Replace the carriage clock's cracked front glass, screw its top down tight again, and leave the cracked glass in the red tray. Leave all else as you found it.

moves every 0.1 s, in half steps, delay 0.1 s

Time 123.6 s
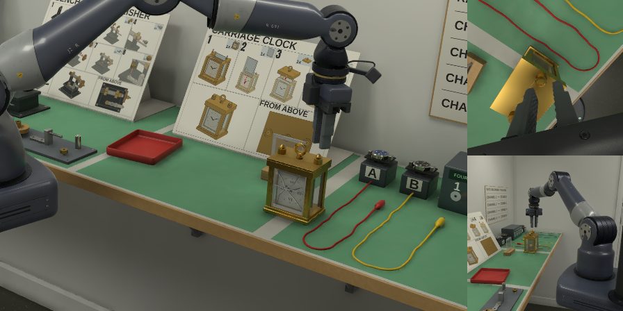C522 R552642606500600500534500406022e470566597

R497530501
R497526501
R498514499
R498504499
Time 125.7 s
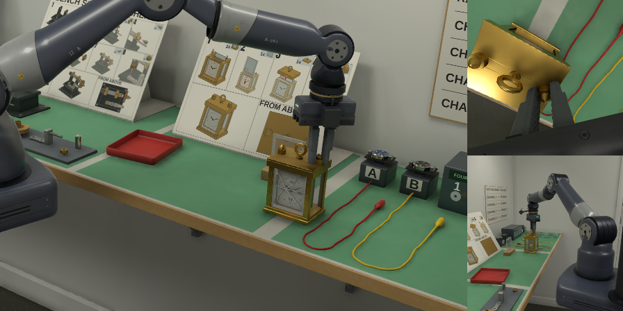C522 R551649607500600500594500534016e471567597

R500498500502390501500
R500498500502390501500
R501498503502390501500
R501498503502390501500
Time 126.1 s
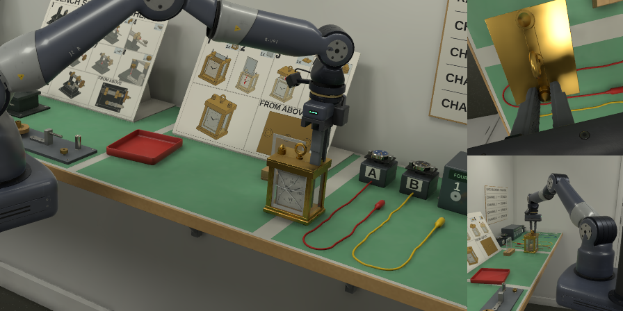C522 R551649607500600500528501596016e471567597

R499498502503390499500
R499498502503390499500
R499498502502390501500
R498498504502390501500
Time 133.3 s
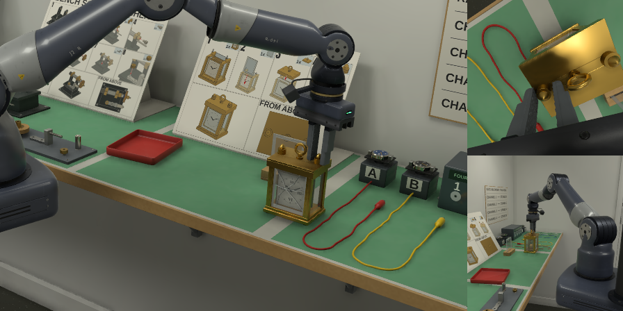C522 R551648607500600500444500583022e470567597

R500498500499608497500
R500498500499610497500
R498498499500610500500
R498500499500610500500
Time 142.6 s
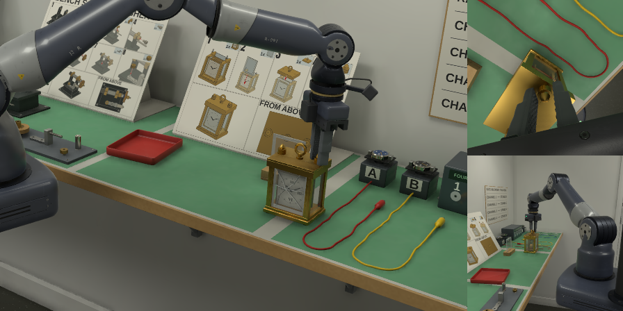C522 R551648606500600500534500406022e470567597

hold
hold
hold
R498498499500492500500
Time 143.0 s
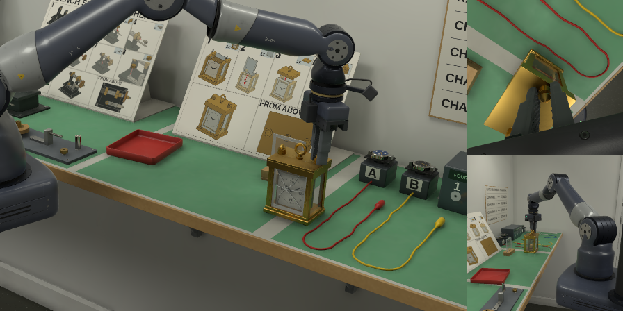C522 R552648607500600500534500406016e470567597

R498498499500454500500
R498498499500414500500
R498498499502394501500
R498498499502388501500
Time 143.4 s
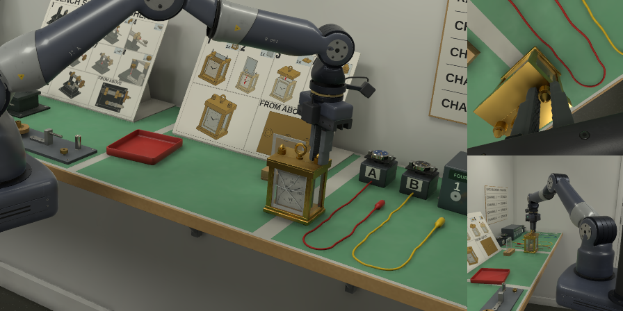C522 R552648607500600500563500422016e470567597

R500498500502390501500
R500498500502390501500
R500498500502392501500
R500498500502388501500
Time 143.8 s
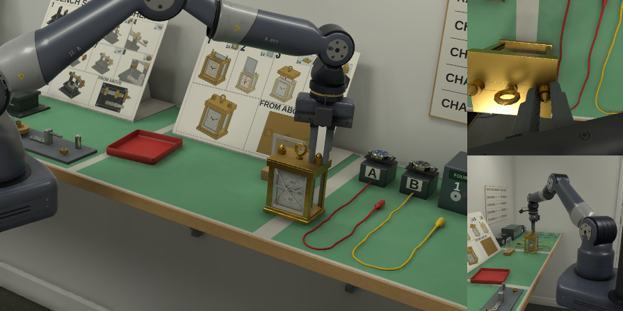C522 R551648607500600500600500493016e470567597

R500498500502390501500
R500496500502390501500
R499498502502390501500
R499498502502390501500
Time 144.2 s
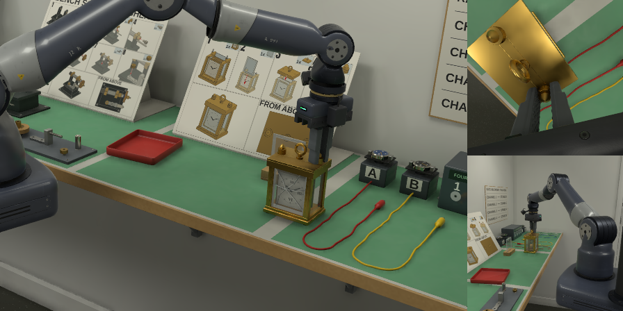C522 R551648607500600500572500569016e470567597

R499498502502390501500
R499498502502388501500
R499498502502388501500
R499498502502392501500
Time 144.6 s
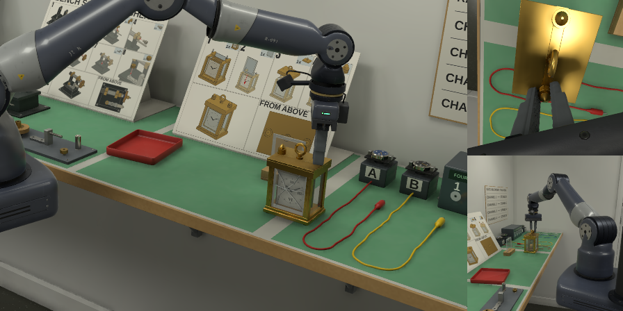C522 R551648606500600499497501600016e470567597

R499498502504390502500
R498498504504388502500
R498498504503390499500
R498498504504390500500
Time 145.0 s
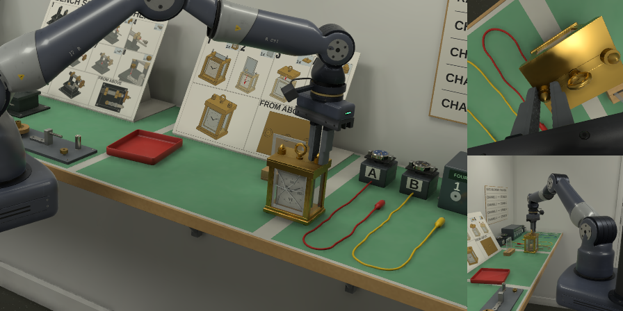C522 R551648606500600499425500566016e470567597

R496498503504390502500
R497498501502390501500
R497498501502390501500
R497498501504390502500
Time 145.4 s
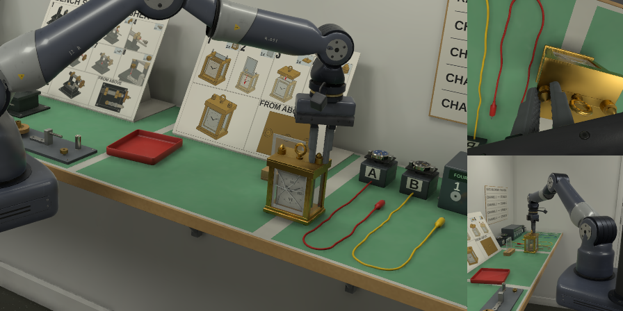C522 R551648606501600499401501489016e470567597

R497498501503392504500
R497498501502390501500
R497498501500390500500
R497496501502398501500
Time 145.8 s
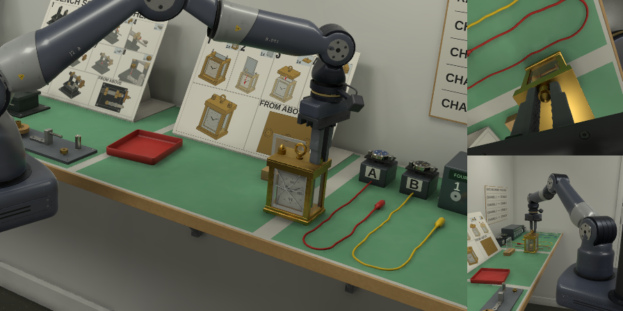C522 R551648606500600500441500419016e470567597

R497496501502436501500
R496494498
hold
R498496499500500500500
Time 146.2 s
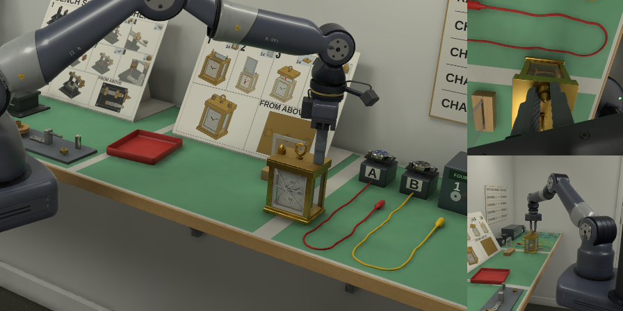C522 R551648606500600500486500401016e470567597

hold
R497498501
R497494501
R495470502
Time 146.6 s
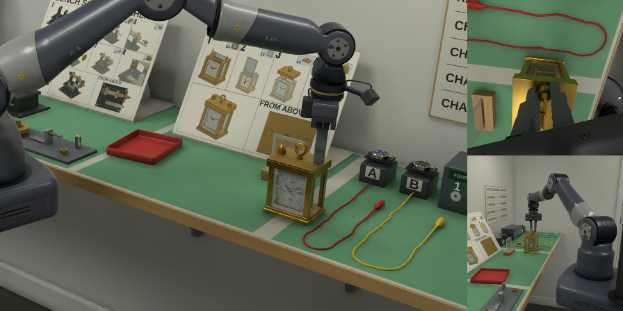C522 R551647606500600500486500401016e470567597

R491450509500506500500
R481456533500522500500
R470480561498542499500
R466494577498562499500
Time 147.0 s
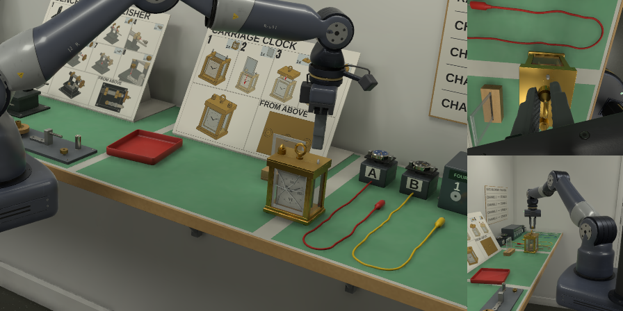C522 R550640610500600500479500402016e468563599

R469500580498576499500
R472506582500580500500
R472510582500582500500
R469514576500582500500
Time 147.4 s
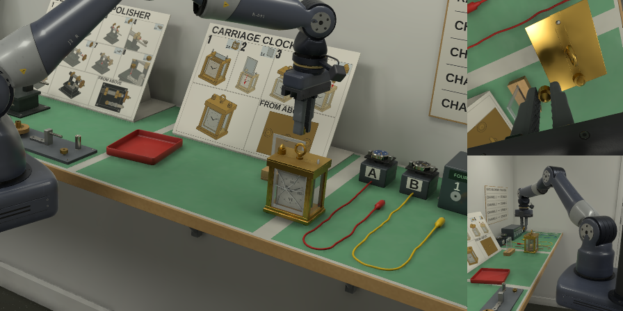C522 R543640627500600500432500426016e464560607

R465518570498584499500
R462524563499586497500
R456530552499588497500
R452538538500590500500
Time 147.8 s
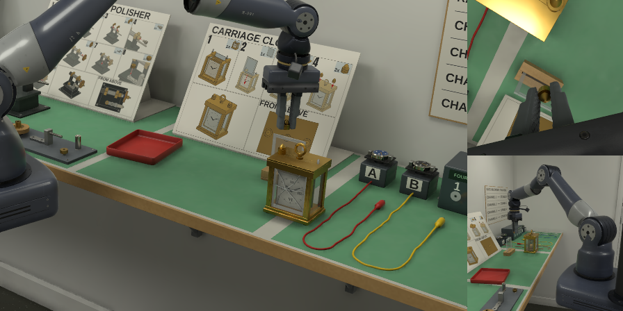C522 R535646645500600500401500489016e460558616

R449546526500590500500
R447556512500592500500
R448562501500592500500
R456564494500586500500
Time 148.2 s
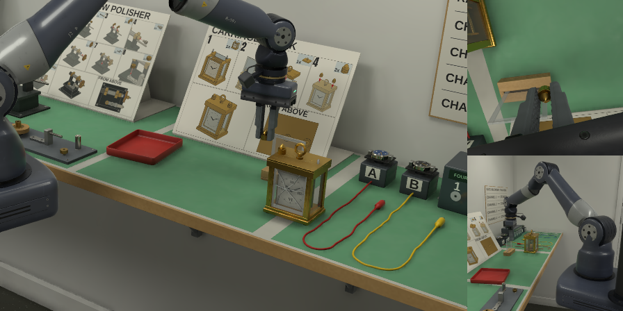C522 R524657649500600500416500554016e457557619

R466560492498574499500
R478556491498556499500
R486554493501538498500
R491544496501522498500
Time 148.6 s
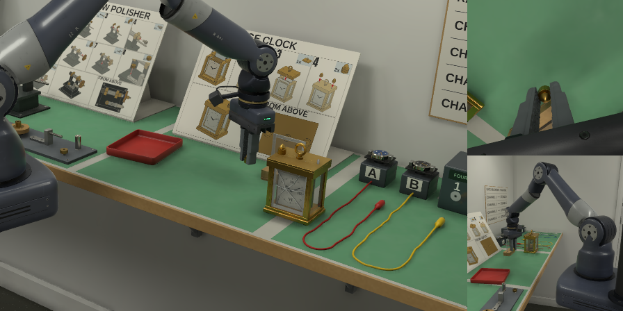C522 R518669648500600499449500586016e458558620

R495534497500510500500
R498526499
R499522497
R499510497
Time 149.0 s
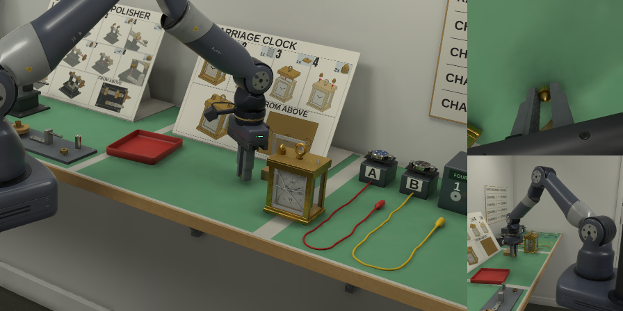C522 R517678648500600500458500591016e461562621

R498502499
hold
R498500499
R498500499500500500510
R498500499500500500506
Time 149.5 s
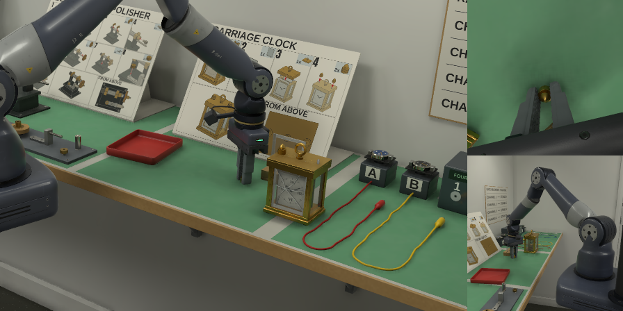C522 R517679648500600500458500591016e461563621

hold
hold
R499494497
R499472497
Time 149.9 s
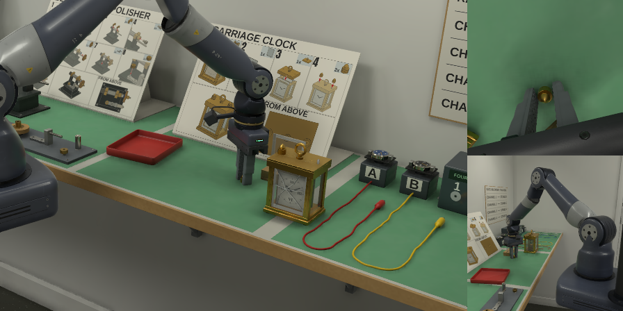C522 R517679648500600500458500591022e461563621

R498446499500504500500
R499434497500524500500
R500436496500548500500
R504442493498572499500
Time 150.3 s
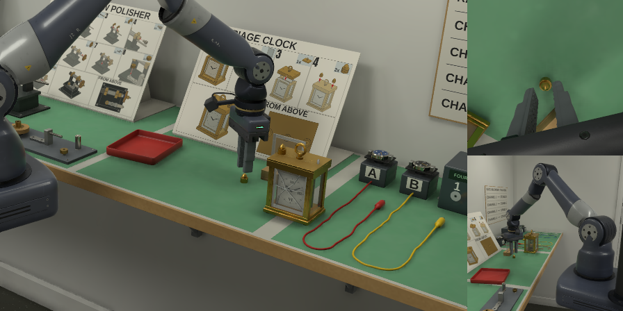C522 R517670647500600500465500594022e458558619

R504444491498590499500
R504448487500598500500
R506448483501600498500
R510452480498600499500
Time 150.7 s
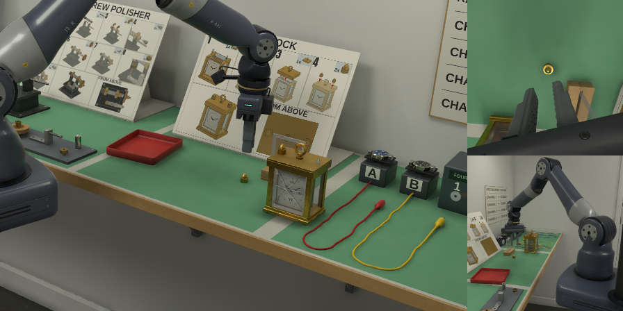C522 R518657645500600500536500593022e453551616

R512454477498600499500
R514458471498600499500
R514460467498600499500
R518466464498598499500
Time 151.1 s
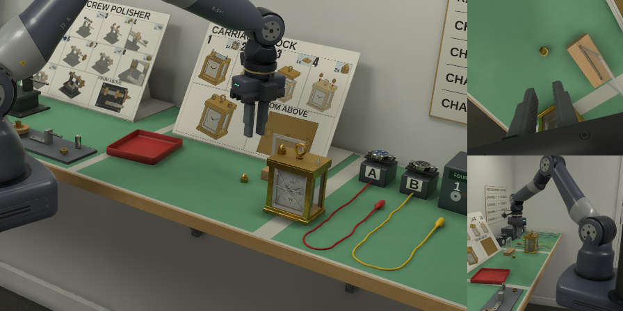C522 R521648641500600500586500552022e452549613

R520470461498598499500
R521476459500600500500
R521480459499600497500
R521484457498598499500
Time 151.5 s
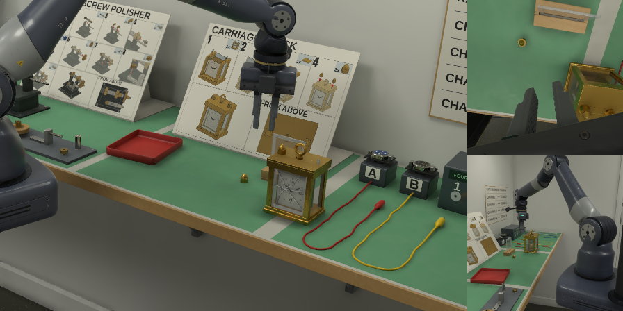C522 R526641632500600500595500470022e453548607

R521486457498594499500
R521492457498582499500
R520494461498568499500
R518496464500544500500
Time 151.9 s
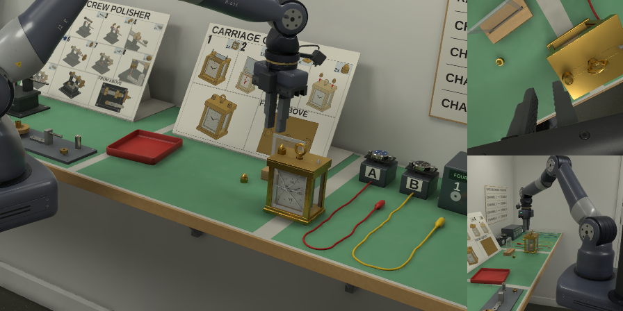C522 R530639624500600500562500421022e455549604

R515496470500524500500
R508498479500510500500
hold
hold
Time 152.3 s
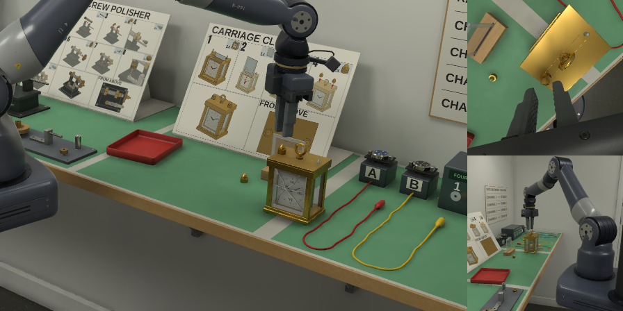C522 R534639617499600500542500409022e457550602

hold
R499516502
R499532502
R498534499
R498528499
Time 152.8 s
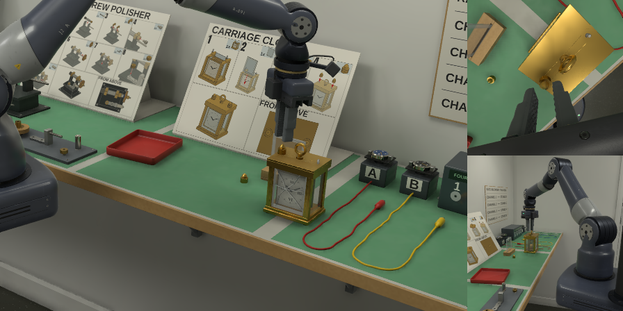C522 R534642617500600500543500410022e458551602

R498524499
R498522499
hold
R498502499
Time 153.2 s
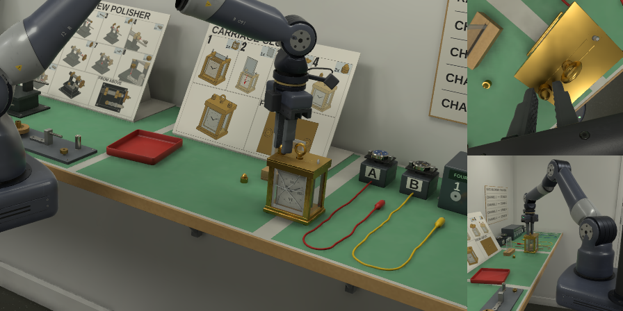C522 R534648617500600500543500410022e459553602

hold
R498500499498500499479
hold
hold
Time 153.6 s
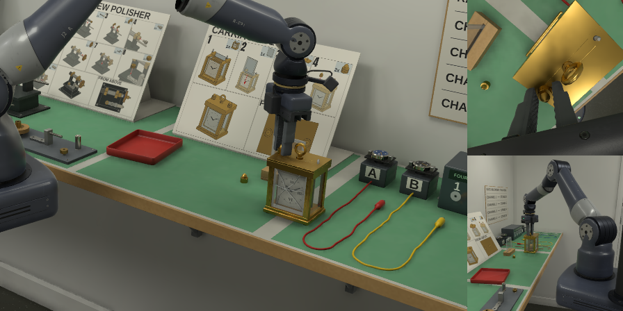C522 R534649617500600499543499410016e460553602

R498498499
hold
hold
R498498499502454501500
R500498500502408501500
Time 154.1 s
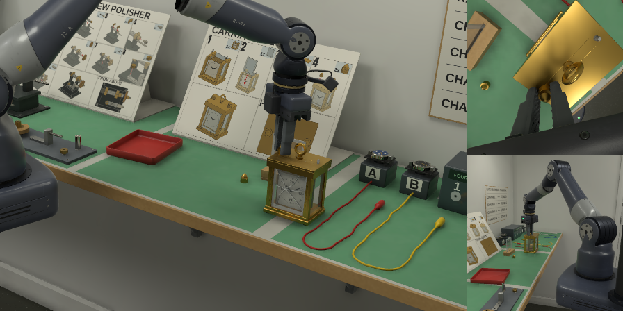C522 R534649617500600499546500411016e460553602

R500498500502392501500
R500498500503390499500
R500498500504390502500
R500498500504390502500
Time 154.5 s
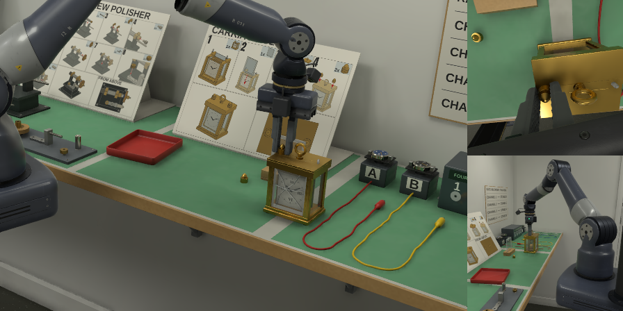C522 R534649618500600499598500483016e460553602

R500498500502390501500
R500498500502392501500
R502498501502390501500
R502498501504390502500
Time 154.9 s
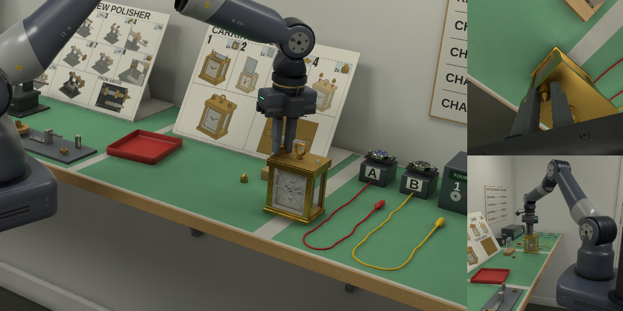C522 R534649618500600499585500552016e459553602

R500498500504392502500
R500498500502390501500
R500498500503390499500
R499498502503390499500
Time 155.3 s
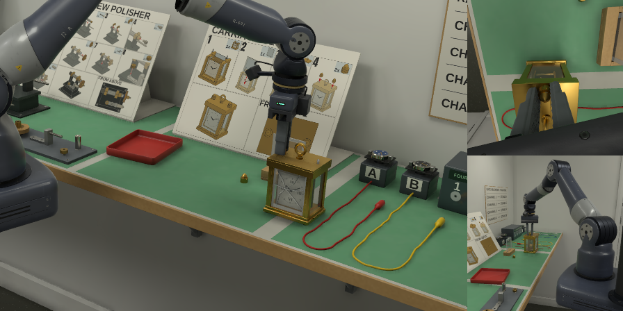C522 R534649618499600500520500598016e460553602

R499498502502390501500
R499498502502390501500
R499498502502390501500
R499498502502390501500
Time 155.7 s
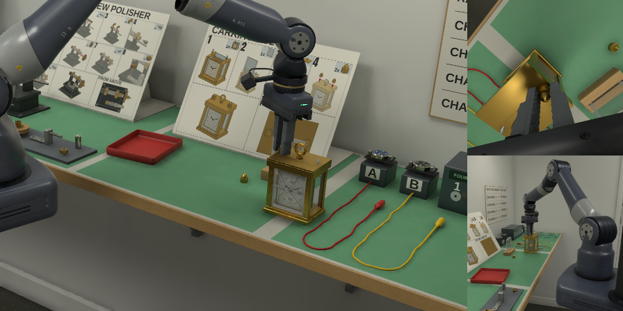C522 R534648617500600499441500581016e459553602

R499498502504390502500
R497498501504388502500
R497498501504390502500
R497498501502392501500
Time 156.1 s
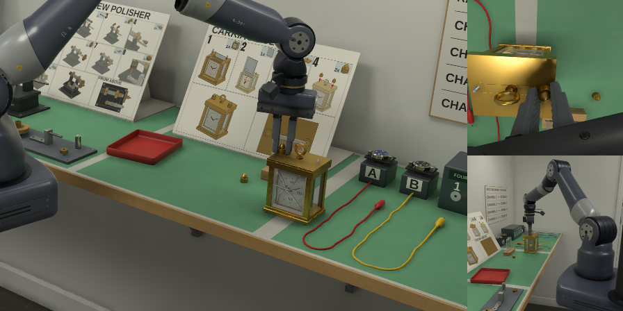C522 R534648617500600499401500511016e459553602

R497498501502388501500
R497498501504390502500
R497498501503392504500
R498498499501390503500
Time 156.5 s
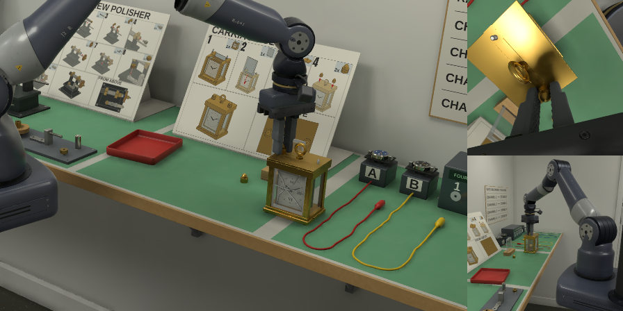C522 R534648617500600500425500434016e459553602

R498498499502390501500
R498498499502398501510
R496498498502438501506
R498498499500478500500
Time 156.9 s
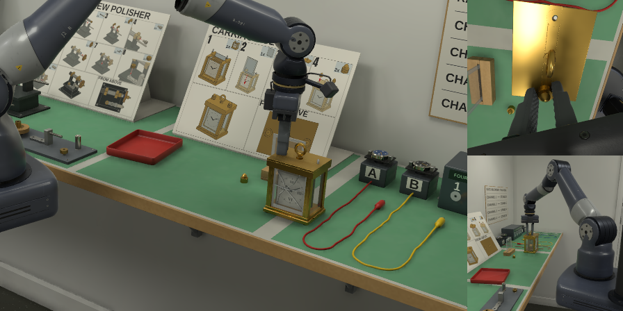C522 R534648617500600500491500400024e459553602

R498498499500496500500
R498498499500508500500
R498498499500546500500
R498498499498588499500
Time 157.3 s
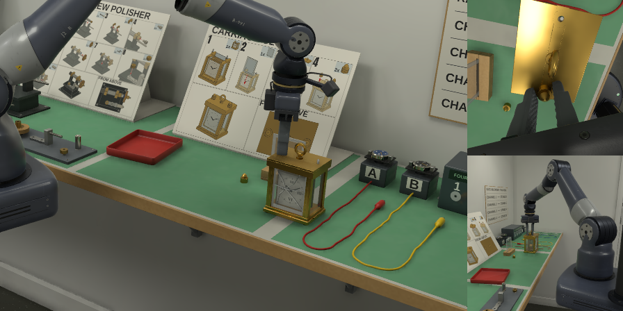C522 R534648617500600500488499401022e459553602

R498500499498606499500
R497500501498612499500
R497498501498610499500
R497498501498610499500
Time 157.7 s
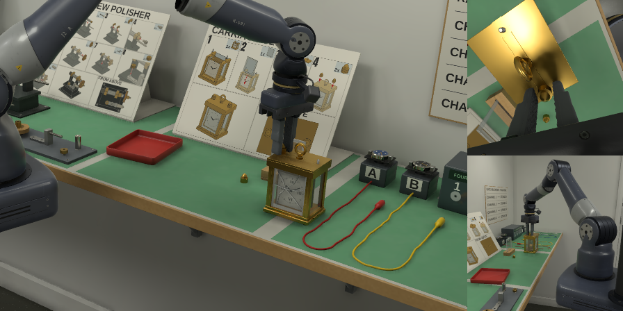C522 R534648618499600499421499438022e459553602

R498498499499612497500
R498498499498610499500
R498498499498610499500
R497500501498610499500
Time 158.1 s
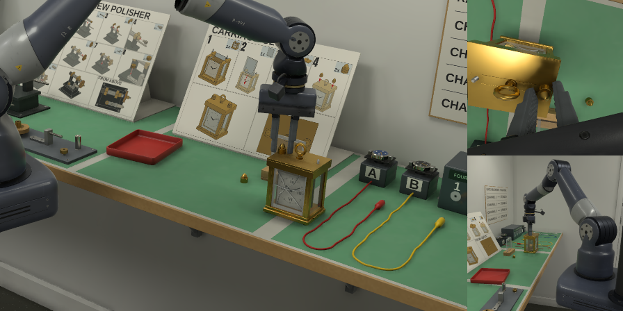C522 R534648618499600500401500516022e459553602

R497498501498612499500
R498498499498604499500
R498498499498564499500
R498500499500524500500
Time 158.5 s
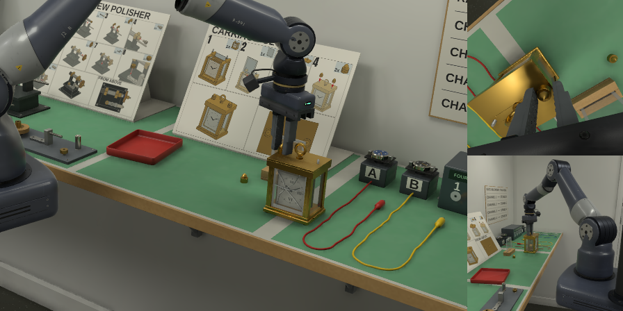C522 R534648618500600499440500580022e459553602

hold
R498498499500500500478
hold
hold
